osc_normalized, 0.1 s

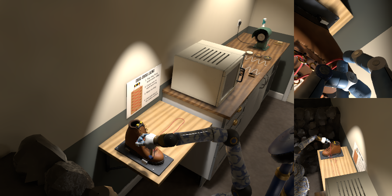R 674 119 977, 82 -12 -56, 57 23 79, 14, tips 0 27 99, 8 4 146, -8 3 147. Base. Camera 121 1125 2038, 38 -75 -54, -87 -48 5

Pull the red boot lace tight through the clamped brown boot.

[0.008, 0.018, 0.001, 0.004, 0.003, 0.002, 0.85, 0.000, 0.000, 0.000, 0.000, 0.000, 0.000, 0.000, 0.000, 0.000, 0.000, 0.000, 0.000]
